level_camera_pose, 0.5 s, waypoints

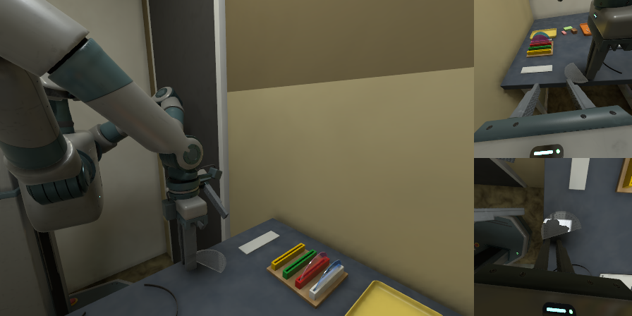R -117 347 433, -1 100 -1, 55 0 -83, 16. L -72 311 562, 58 56 -59, -71 0 -70, 70. Camera 359, 0 23 97, 100 1 0
R471587358499600499555500417016 L482578391558556441429500430070

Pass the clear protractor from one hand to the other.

R472587361500600499555500417016
